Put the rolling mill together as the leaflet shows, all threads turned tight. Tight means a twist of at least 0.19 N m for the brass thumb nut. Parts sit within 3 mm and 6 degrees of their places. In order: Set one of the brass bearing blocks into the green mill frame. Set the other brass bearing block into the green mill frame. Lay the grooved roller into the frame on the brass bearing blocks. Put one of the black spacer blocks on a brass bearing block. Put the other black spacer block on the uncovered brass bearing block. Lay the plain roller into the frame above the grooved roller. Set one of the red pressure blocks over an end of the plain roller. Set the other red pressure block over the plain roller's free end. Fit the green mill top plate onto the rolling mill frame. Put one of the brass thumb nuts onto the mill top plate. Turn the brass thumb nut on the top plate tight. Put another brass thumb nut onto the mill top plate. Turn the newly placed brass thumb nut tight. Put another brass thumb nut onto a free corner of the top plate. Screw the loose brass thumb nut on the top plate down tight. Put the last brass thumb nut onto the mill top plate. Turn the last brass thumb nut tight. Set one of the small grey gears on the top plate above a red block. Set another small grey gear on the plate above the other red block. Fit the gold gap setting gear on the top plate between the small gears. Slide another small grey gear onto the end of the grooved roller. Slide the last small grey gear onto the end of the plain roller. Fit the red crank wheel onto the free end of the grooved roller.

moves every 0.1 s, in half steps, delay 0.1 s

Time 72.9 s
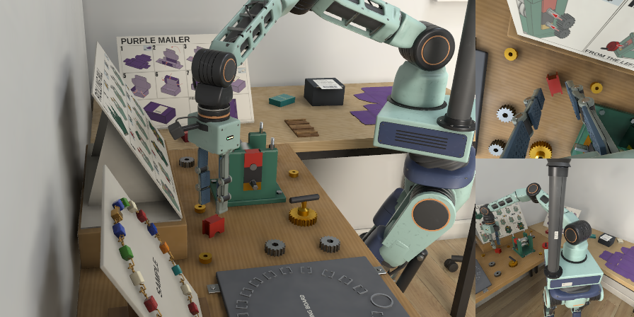C524 R490639505500600500430500572042e536539574

R503538501
R501538502
R501530502
R500522500
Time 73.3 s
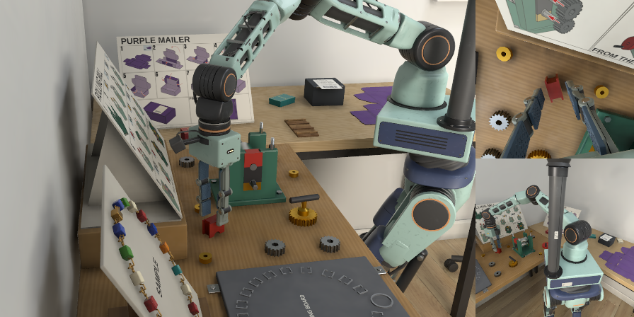C524 R491647505500600500430500572042e535542574

hold
R500502500
R500500500500500500460
R500500500500500500460
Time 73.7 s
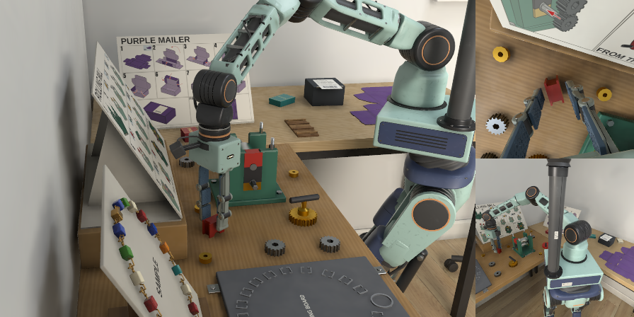C524 R491649505500600500430500572042e535543573

R500500500500500500461
hold
hold
hold
